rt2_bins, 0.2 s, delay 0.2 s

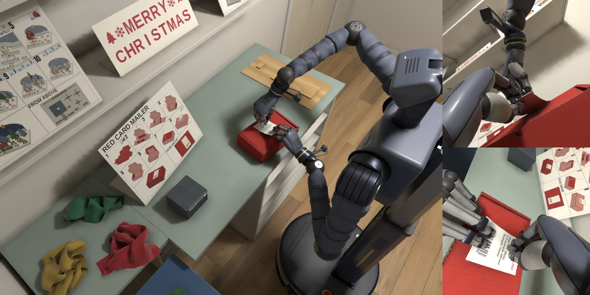R 514 -26 967, -4 -10 -99, 37 92 -10, 0, tips 14 41 124, 22 51 126, 4 49 125, -13 51 122, -27 52 109. L 448 -12 964, 92 -14 -37, -37 8 -93, 0, tips 15 -43 123, 24 -53 125, 6 -54 125, -10 -43 56, -22 -41 51. Base. Camera 82 852 2033, 37 -48 -79, -79 -61 0

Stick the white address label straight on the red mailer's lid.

0 129 128 119 128 128 128 255 128 128 128 128 128 128 128 128 128 128 128 128 128 128 128 128 128 128 128 128 128 254 128 128 128 128 128 128 128 128 128 128 128 128 128 128 128 128 128 128
